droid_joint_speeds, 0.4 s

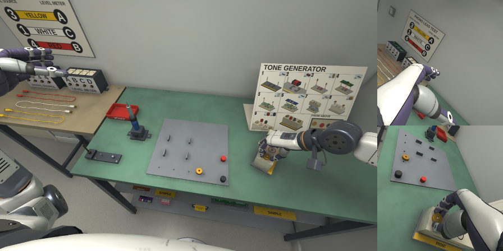R joints 79 71 -98 117 88 -39 -16, 459 -232 929, 0 -1 -100, 53 85 0, 16, tips 15 31 124, 24 62 126, 7 63 126, -10 43 56, -22 42 51. L joints 17 33 46 140 53 -94 77, 442 401 1247, 76 -56 -33, -61 -79 -6, 96, tips 15 12 123, 21 -106 124, 4 -106 125, -13 -107 122, -28 -104 102. Torso joints 739. Base. Camera 125 12 1446, 64 10 -76, 15 -99 0

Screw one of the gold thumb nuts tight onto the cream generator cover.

[-0.68, -0.02, 0.65, 0.42, -1.65, -0.59, 2.42, 0.99, 0.000, 0.000, 0.000, -0.001, -0.002, -0.001, 0.000, 0.000, 0.000, 0.000, 0.000, 0.000, 0.000, 0.000, 0.000, 0.00, 0.00, 0.01, 0.00, 0.00, 0.00, -0.01, 0.00, 0.000, 0.000, 0.000, 0.000, 0.000, 0.000, 0.000, 0.000, 0.000, 0.000, 0.000, 0.000, 0.000, 0.000, 0.000, 0.001, 0.000, 0.000, 0.000]
